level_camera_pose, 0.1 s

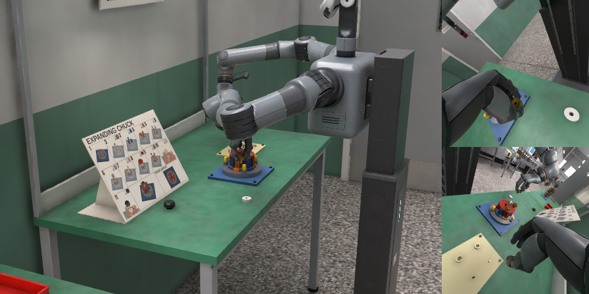R 28 641 2439, 0 100 0, -12 0 -99, 28, tips 17 25 123, 26 69 125, 6 70 124, -13 40 66. L 72 682 2016, 0 100 2, -78 1 -63, 16, tips 17 -30 123, 25 -62 125, 6 -62 125, -13 -42 57. Base. Camera 813, 0 31 95, 100 0 0
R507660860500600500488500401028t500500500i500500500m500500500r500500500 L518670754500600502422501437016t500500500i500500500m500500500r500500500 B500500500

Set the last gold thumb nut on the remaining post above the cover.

Ri501501500m500500501 L522668769499600503443501418001t501482494i499508497m500511495
